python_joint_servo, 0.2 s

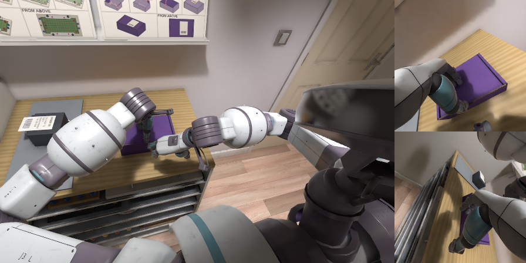R joints 88 23 -77 131 39 -86 23, 510 129 972, 31 -18 -93, 37 93 -5, 100, tips 21 -2 153, 30 118 155, 6 119 155. L joints 78 56 -55 124 50 -86 56, 644 205 974, -11 0 -99, -99 5 11, 53, tips 21 -22 153, 29 -93 153, 6 -97 153. Torso joints 468. Base. Camera 80 272 1630, 59 -32 -74, -33 -93 14
right.servo_j([1.531, 0.407, -1.345, 2.281, 0.679, -1.499, 0.394])
right.gripper.move(0.100)
right.move_thumb(0.021, -0.002, 0.153)
right.move_index(0.030, 0.118, 0.155)
right.move_middle(0.006, 0.119, 0.155)
left.servo_j([1.360, 0.973, -0.967, 2.168, 0.867, -1.503, 0.975])
left.gripper.move(0.053)
left.move_thumb(0.021, -0.022, 0.153)
left.move_index(0.029, -0.093, 0.153)
left.move_middle(0.006, -0.097, 0.153)
torso.move(0.468)
base.move(0.000, 0.000, 0.000)

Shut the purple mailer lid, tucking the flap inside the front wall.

right.servo_j([1.533, 0.406, -1.305, 2.280, 0.746, -1.564, 0.457])
right.gripper.move(0.101)
right.move_index(0.030, 0.119, 0.155)
right.move_middle(0.006, 0.118, 0.155)
left.servo_j([1.358, 0.965, -0.974, 2.149, 0.887, -1.513, 0.963])
left.gripper.move(0.058)
left.move_thumb(0.022, -0.019, 0.153)
left.move_index(0.030, -0.099, 0.154)
left.move_middle(0.006, -0.097, 0.154)
torso.move(0.467)
